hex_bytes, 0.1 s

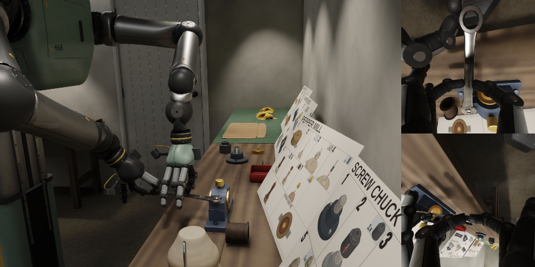R -154 361 881, 50 81 30, -78 28 56, 2, tips 0 -12 129, 23 102 129, 0 8 128, -23 101 131. L -59 356 859, 2 99 -11, 42 9 90, 11, tips 0 16 130, 23 -78 145, 0 -13 132, -23 -78 145. Base. Camera 435, -1 21 98, 100 4 0

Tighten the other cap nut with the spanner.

8347F17D77C57E37A3ED580080080080080080080080D8008008008007FC7E38047FD7F97A8FFF800800800800800800800800800800800800800800803
